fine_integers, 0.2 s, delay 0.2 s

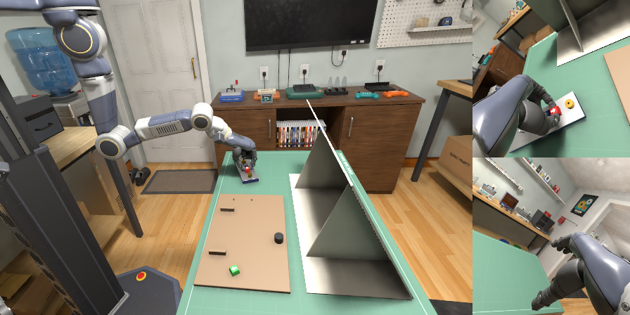R 484 -238 249, 64 -4 -77, 76 -6 64, 96, tips 15 -12 123, 21 106 124, 4 106 125, -13 107 122, -28 104 102. L 444 393 38, 6 3 -100, -77 -64 -6, 3, tips 14 -34 123, 16 -60 125, 7 -45 63, -10 -43 55, -22 -42 50. Base. Camera 734 -234 471, -40 77 -49, 90 43 -7
48440,-23755,24916,18734,17435,6361,9600,1495,-1208,12305,2108,10569,12422,397,10636,12531,-1252,10673,12161,-2813,10438,10221,44355,39281,3755,-27958,13123,-610,321,1447,-3437,12345,1643,-5977,12506,694,-4537,6271,-1044,-4330,5533,-2217,-4166,5041,0,0,0

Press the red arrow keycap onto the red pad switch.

48486,-23676,24961,18733,17434,6356,9600,1492,-1200,12307,2112,10562,12425,393,10631,12533,-1256,10666,12164,-2815,10434,10224,44331,39233,4011,-27993,13161,-582,0,1858,-5052,11886,1742,-4585,12107,689,-4460,6344,-1067,-4360,5522,-2173,-4165,5032,11,-3,0
